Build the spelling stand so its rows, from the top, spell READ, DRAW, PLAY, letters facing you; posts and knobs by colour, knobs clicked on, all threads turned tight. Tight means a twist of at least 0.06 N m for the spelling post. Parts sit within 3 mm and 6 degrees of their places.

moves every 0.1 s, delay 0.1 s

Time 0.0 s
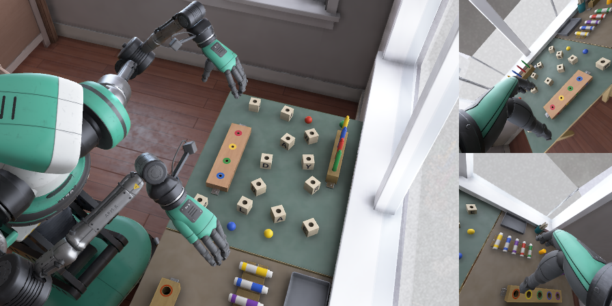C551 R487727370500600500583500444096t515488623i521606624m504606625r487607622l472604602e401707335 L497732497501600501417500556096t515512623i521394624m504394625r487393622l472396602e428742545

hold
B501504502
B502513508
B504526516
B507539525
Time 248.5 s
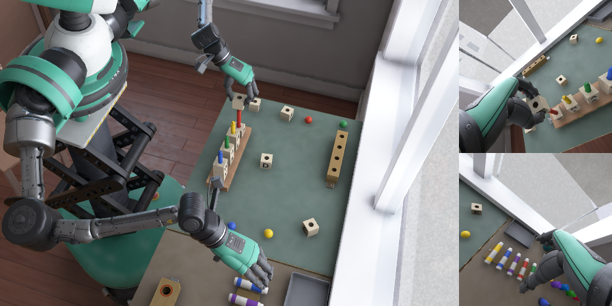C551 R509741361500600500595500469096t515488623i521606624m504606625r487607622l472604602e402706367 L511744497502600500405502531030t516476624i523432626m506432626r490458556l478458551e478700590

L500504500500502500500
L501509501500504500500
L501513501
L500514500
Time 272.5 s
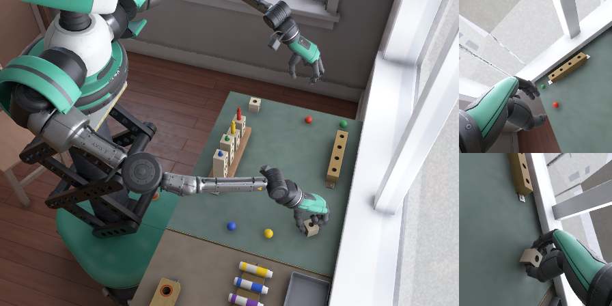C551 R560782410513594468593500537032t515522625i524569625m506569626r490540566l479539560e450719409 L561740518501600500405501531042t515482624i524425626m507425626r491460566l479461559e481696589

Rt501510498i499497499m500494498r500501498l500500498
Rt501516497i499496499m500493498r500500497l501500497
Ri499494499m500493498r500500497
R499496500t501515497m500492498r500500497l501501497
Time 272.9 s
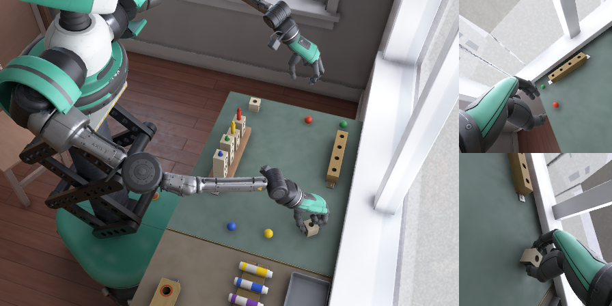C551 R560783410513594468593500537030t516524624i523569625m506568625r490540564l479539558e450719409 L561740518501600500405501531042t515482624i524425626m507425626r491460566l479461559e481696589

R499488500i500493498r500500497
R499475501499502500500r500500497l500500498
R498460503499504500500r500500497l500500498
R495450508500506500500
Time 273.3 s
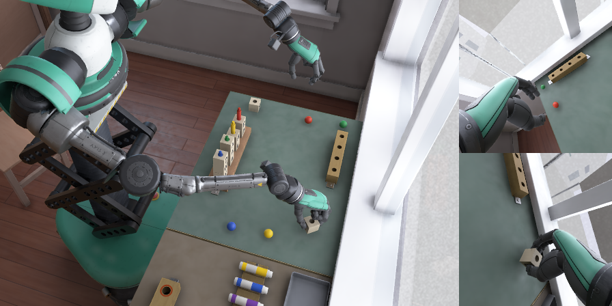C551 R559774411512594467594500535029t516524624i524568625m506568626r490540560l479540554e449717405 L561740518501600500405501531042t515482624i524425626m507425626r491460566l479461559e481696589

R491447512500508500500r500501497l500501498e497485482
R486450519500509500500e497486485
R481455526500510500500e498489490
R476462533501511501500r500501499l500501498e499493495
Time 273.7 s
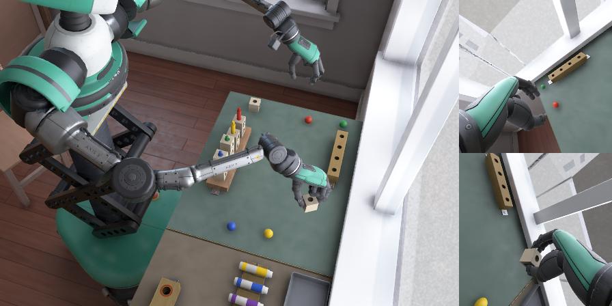C551 R554754418509594467597500524029t516524624i524568625m506568626r490541557l478541552e447712398 L561740518501600500405501531042t515482624i524425626m507425626r491460566l479461559e481696589

R472470538501512501500
R470479542500512501500
R468486544500512501500r499501499 L500499500
R467492546500513501500
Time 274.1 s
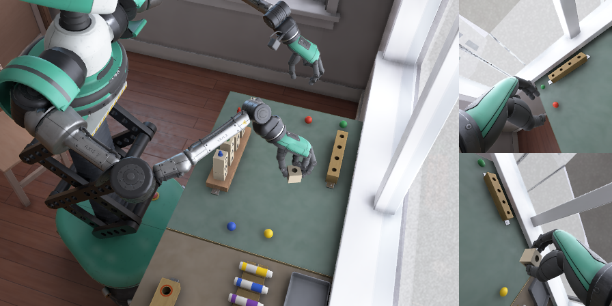C551 R542744434503594466600500508029t516524624i524568625m506568626r490542556l478542551e448712399 L561740518501600500405501531042t515482624i524425626m507425626r491460566l479461559e481696589

R466496546500513501500
R467499547500512501500
R466501547500512501500e510504523
R466502547500512501500
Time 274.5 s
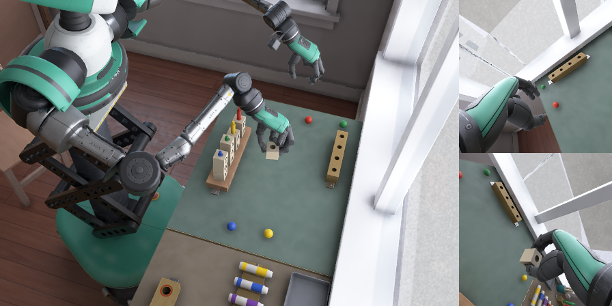C551 R529743452497594467600500490029t516524624i524568625m506568626r490542556l478542551e451715407 L561740518501600500405501531042t515482624i524425626m507425626r491460566l479461559e481696589

R466501546500511501500
R466501547501510501500e512495527
R467501546500509500500e514483525
R470501542500507500500e514477523
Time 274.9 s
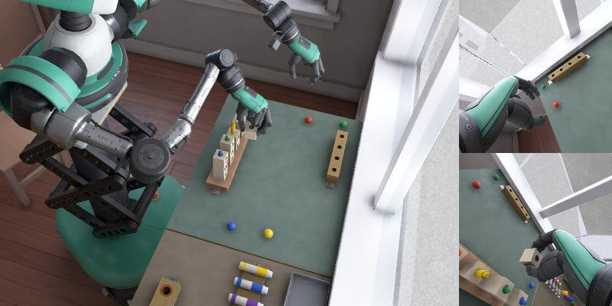C551 R517743468493595468597500477029t516524624i524568625m506568626r490542556l478542551e454715415 L561740518501600500405501531042t515482624i524425626m507425626r491460566l479461559e481696589

R474503536500505501500e511479521
R480504527500504501500e508484517
R487504517e505489512
R493503509e502495506
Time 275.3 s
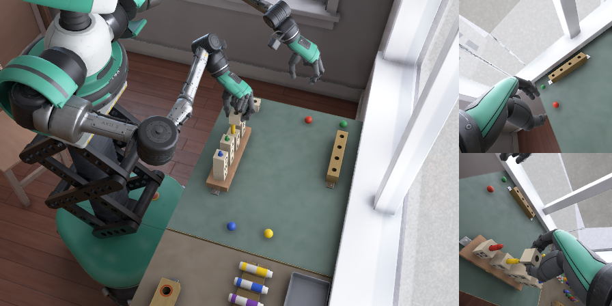C551 R507745482490594468595500470029t516524624i524568625m506568626r490542556l478542551e459706424 L561740518501600500405501531042t515482624i524425626m507425626r491460566l479461559e481696589

Re501498502
hold
hold
hold
R500504500498500501500
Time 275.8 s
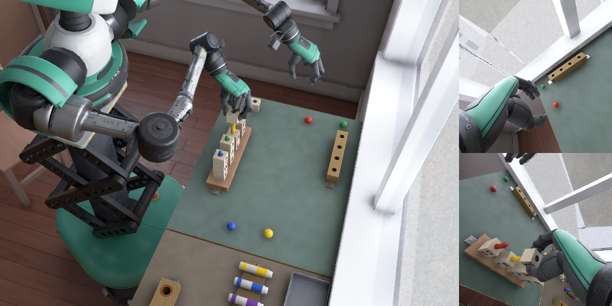C551 R506745483490594468595500470029t516524624i524568625m506568626r490542556l478542551e460705425 L561740518501600500405501531042t515482624i524425626m507425626r491460566l479461559e481696589

R500508500497501501500e502495505
R500512501497501501500e502494504
R500512500e501496501
R499515500e499502500
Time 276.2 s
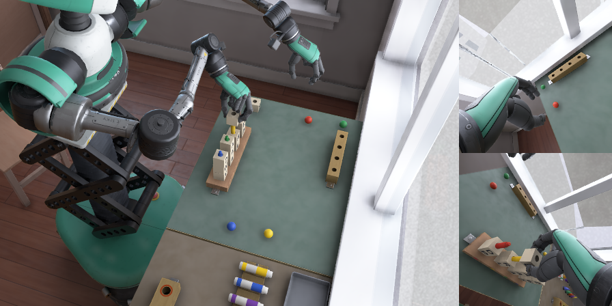C551 R506749483488593465595501470029t516524624i524568625m506568626r490542556l478542551e460704426 L561740518501600500405501531042t515482624i524425626m507425626r491460566l479461559e481696589

R500518499e498506499
R500520500e498508500
R500520500i499494499m500491497r500501500
R500514500
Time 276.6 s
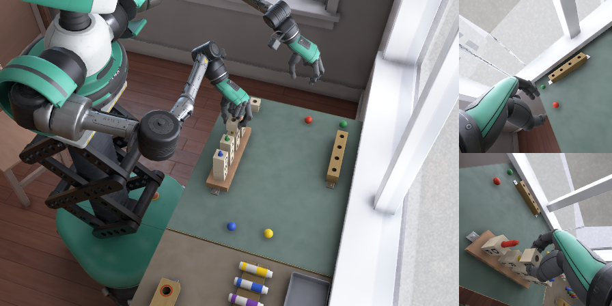C551 R506756483488593465595501469029t516524624i524568625m506568626r490542556l478542551e460707426 L561740518501600500405501531042t515482624i524425626m507425626r491460566l479461559e481696589

R499509500t501511497i499496499m500493497
R499504500t500504499i500498499m500498499r500499500
R500503500t500499500i500501500m500501500
Rt500499500m500502500
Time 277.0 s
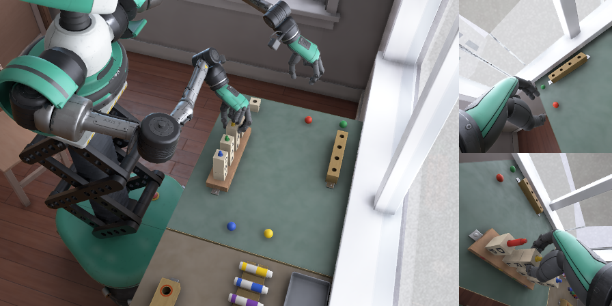C551 R506760483488593465595501469031t516523624i524568625m507568625r490542556l478542551e459708427 L561740518501600500405501531042t515482624i524425626m507425626r491460566l479461559e481696589

R500500500t500499500i500502500m500502500
Rt500498500i500503500m500503500
Rt500496500i500505500m500506500r500500501l500499501
Rt500497500r500498503
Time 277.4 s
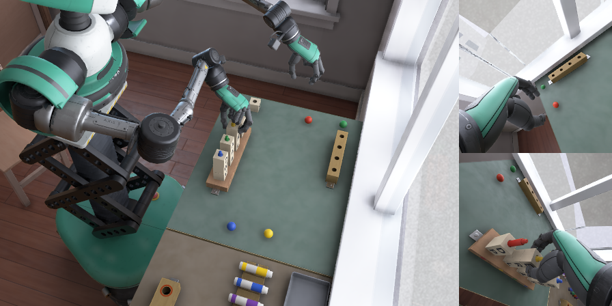C551 R506760483488593465595501469037t516520624i524572625m507572625r490542556l478542551e459708427 L561740518501600500405501531042t515482624i524425626m507425626r491460566l479461559e481696589

Rt500499500m499503500r500499506l501498505
R500496500l501499504
R500490500r500500503l501498504
R500480496501500500500r500500502l501498503 L496499501t500502500i500498500m500498500
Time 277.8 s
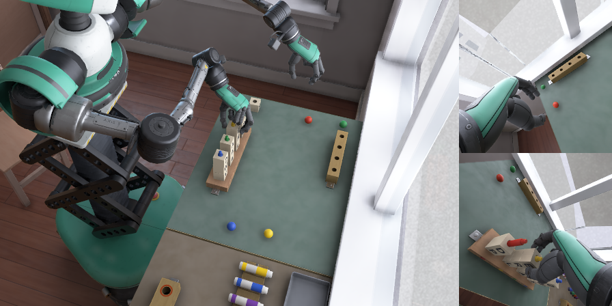C551 R506759483488593465595501469041t516519624i524575625m506575625r490541562l479539556e459708427 L561740518501600500405501531042t515482624i524425626m507425626r491460566l479461559e481696589

R500471490502500500500r500500502l501499503e501485486 L491498503501500500500
R500467479503500499500r500500502e501472474 L480497507
R501469465503500499500r500500502e497463461 L467497512502499500500
R502476453504500499500r500500502l500501501e490470451 L459498515
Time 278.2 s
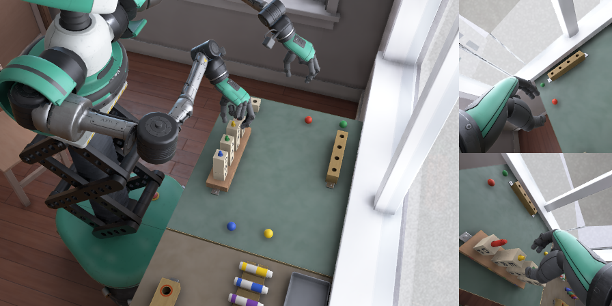C551 R507747475489594468595501470041t516519624i524575625m506575625r490541565l479538558e459698417 L554740521501600502405501531046t515483624i524423626m507423626r491460566l479461559e476695594

R502482446504500499500e482483447 L458499515502499500500
R502489443505500499500e475494447 L460505514502499500500
R503493442505500498500e470497449 L461512514503499500500
R502496442505500498500e466499451 L464523513503499500500
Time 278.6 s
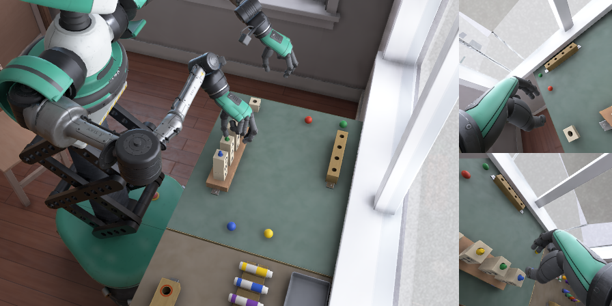C551 R507742453491596475595501470041t516519624i524575625m506575625r490541566l479539559e450693395 L538741527502600505404501529046t515483624i524423626m507423626r491460566l479461559e465692603

R502498443505501498500e463501454 L470535511503498500500
R502499443506501499500 L478543508503498500500
R503500442506500499500 L486547505503499499500
R503500442506500498500 L491545503
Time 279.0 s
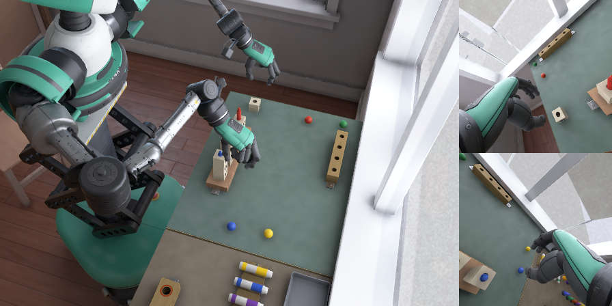C551 R508741430493598483595501469041t516519624i524575625m506575625r490541566l479539559e434694379 L528757531503600509404501527046t515483624i524423626m507423626r491460566l479461559e460693606

R502500442505500498500 L495539501502499500500
R502499442505501498500 L497528501
R502500442505500498500 L499519500
R503499442506500498500 L500510500
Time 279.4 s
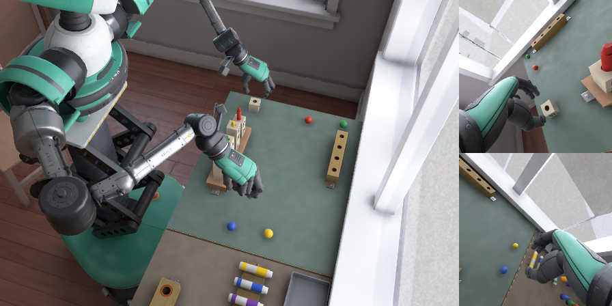C551 R509741407496599491595501469041t516519624i524575625m506575625r490541566l479539559e417695369 L527770531503599511404500526046t515483624i524423626m507423626r491460566l479461559e462696604

R502500443505500498500 L500504500
R502500443504501498500
R502500443504500499500
R502500448504500499500e484496496
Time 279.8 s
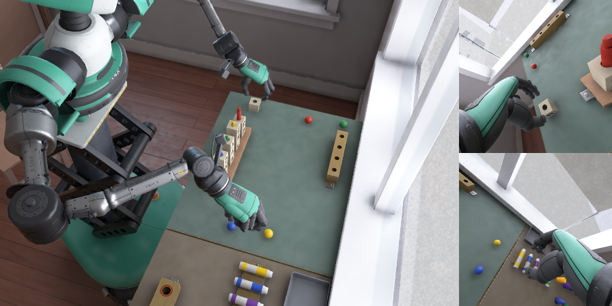C551 R510742384498600497595501469041t516519624i524575625m506575625r490541566l479539559e406695366 L527771531503599511404500526046t515483624i524423626m507423626r491460566l479461559e462697604

R503499455
R502499466501500499500
R501500477501500499500
R500500488
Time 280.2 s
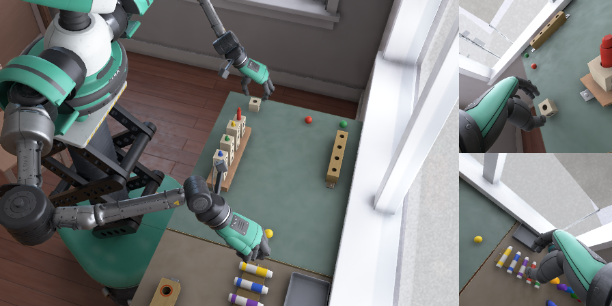C551 R511742369500600500595501469041t516519624i524575625m506575625r490541566l479539559e403694365 L527771531503599511404500526046t515483624i524423626m507423626r491460566l479461559e462697604

R500499495
hold
hold
hold
hold
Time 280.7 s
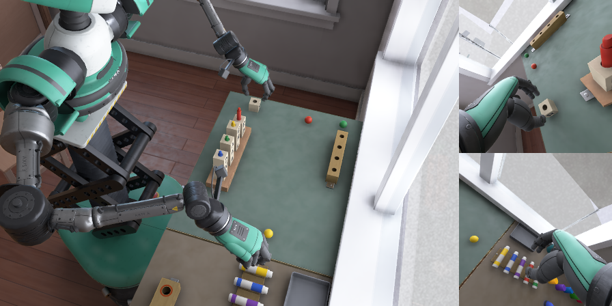C551 R511741368500600500595500469041t516519624i524575625m506575625r490541566l479539559e403694365 L527771531503599511404500526046t515483624i524423626m507423626r491460566l479461559e462697604

hold
L500507500
L500514500
L500519500
L500519500
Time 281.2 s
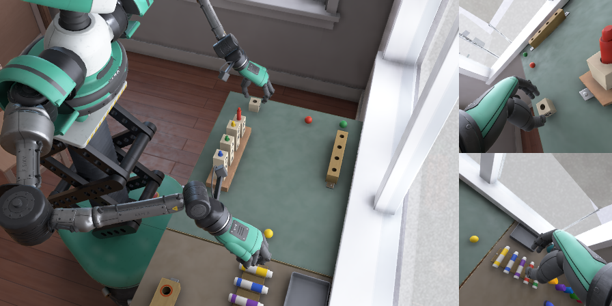C551 R511741368500600500595500469041t516519624i524575625m506575625r490541566l479539559e403694365 L527775531503599511404500526046t515483624i524423626m507423626r491460566l479461559e463697604

L499516500
L499512500t500496500i500504500m500504500
L500506500t500494500i500506500m500506500
L500503500i500506500m500506500
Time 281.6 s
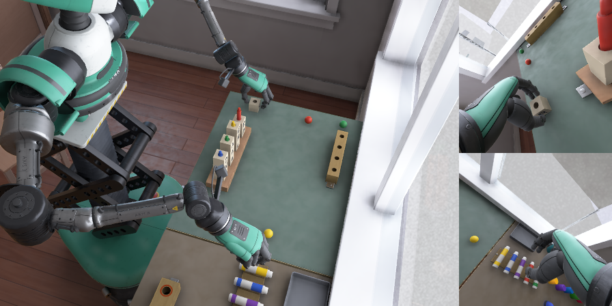C551 R511741368500600500595500469041t516519624i524575625m506575625r490541566l479539559e403694365 L527781531503599511404500527039t515480624i524426626m507426626r491460566l479461559e464700602

Lt500495500i500506500m500506500
L500500500t500496500i500506500m500506500
Lt500501500i500506500m500506500
Lt500496499i499502499m500502499
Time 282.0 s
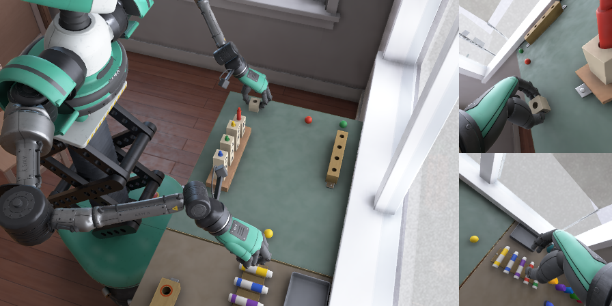C551 R511741368500600500595500469041t516519624i524575625m506575625r490541566l479539559e403694365 L527781531503599511404500527032t515478625i524432626m507431626r491460566l479461559e464700602

Lt501489498i499503499m499503498r500500498l500499499
Lt502482496i499504498m499504497r500500497l501499497
Li499506498m499506497
Li499508498m500508498r500500497l501499497
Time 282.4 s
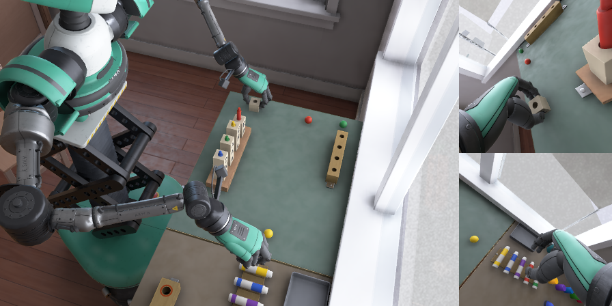C551 R511741368500600500595500469041t516519624i524575625m506575625r490541566l479539559e403694365 L527781531503599511404500527030t515476624i524431625m506431625r491460563l479460557e464700602

Lt501486497i499509498m500508498r499500497
L500495500l500500498
L500487500r500500497l500500498
L499473498
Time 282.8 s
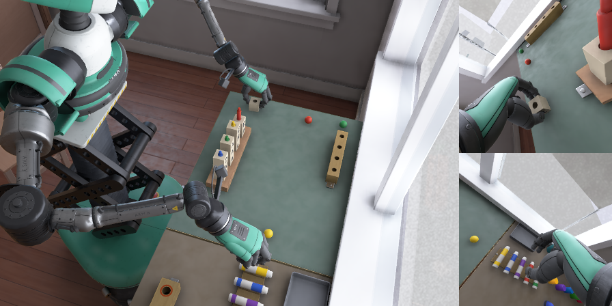C551 R511741368500600500595500469041t516519624i524575625m506575625r490541566l479539559e403694365 L527780531503599511404500526030t515476624i524432625m506432625r490460561l479460554e464700602

L497459495500501500500r500499497l500499498
L496449490500502500500
L493447484499502500500
L489451475499502501500r500499498l500499499
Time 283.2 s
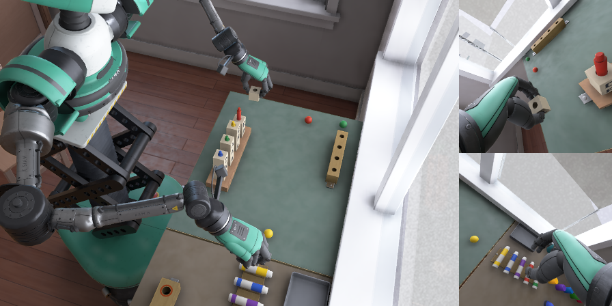C551 R511741368500600500595500469041t516519624i524575625m506575625r490541566l479539559e403694365 L525761528504599510404501528030t515476624i524432625m506432625r490459558l478459552e462695604

L485457467499502501500e517496489
L482466459500503501500
L480474454t500485497r499498499
L480484454500502501500
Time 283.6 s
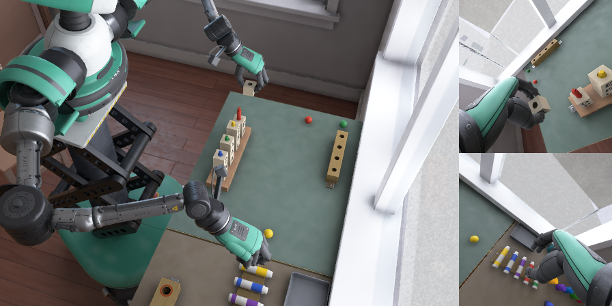C551 R511741368500600500595500469041t516519624i524575625m506575625r490541566l479539559e403694365 L519747515503600509405500531030t515476624i524432625m506432625r490458556l478458551e468694601

L482490458
L486496468499501501500
L490498478
L495499488
